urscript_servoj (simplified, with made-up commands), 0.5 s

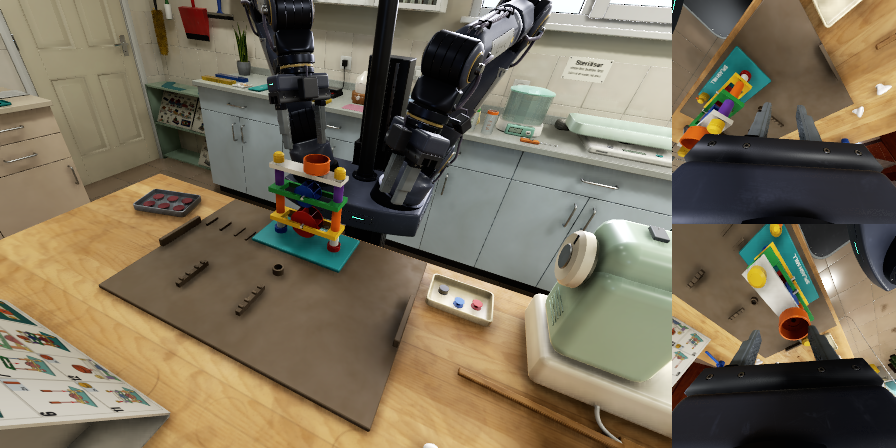R joints -28 15 13 93 -14 71 -17, 392 -6 274, 12 22 -97, -87 50 0, 67. L joints -4 5 6 101 -12 66 -33, 427 198 230, 18 -18 -97, 71 71 0, 36. Torso joints 502. Base. Camera 935 299 491, -77 -31 -56, -42 90 7
right: servoj([-0.4872, 0.2703, 0.2219, 1.6213, -0.2446, 1.2474, -0.2941])
right: rq_move(99)
left: servoj([-0.0724, 0.0895, 0.0963, 1.7596, -0.2174, 1.1467, -0.5756])
left: rq_move(172)
set_torso([0.502])
set_base([0.000, 0.000, 0.0000])

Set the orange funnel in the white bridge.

right: servoj([-0.2418, 0.1545, 0.1165, 1.6841, -0.1852, 1.2344, -0.6603])
left: servoj([-0.0457, 0.1316, 0.0771, 1.6917, -0.2110, 1.1605, -0.6280])
set_base([0.000, 0.000, 0.0004])
